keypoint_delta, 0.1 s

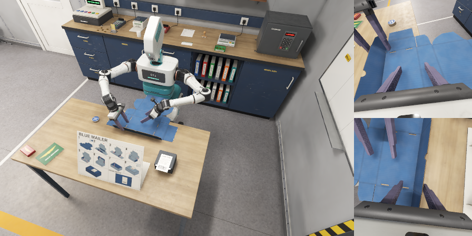R -360 1095 894, 27 96 -6, -29 3 -96, 69. L -224 1110 987, -67 73 16, 30 6 95, 80. Base. Camera 1952, 2 75 67, 100 -3 0

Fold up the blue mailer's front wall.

R496500500494502480504500516 L501497500501500500501500500 B500500500
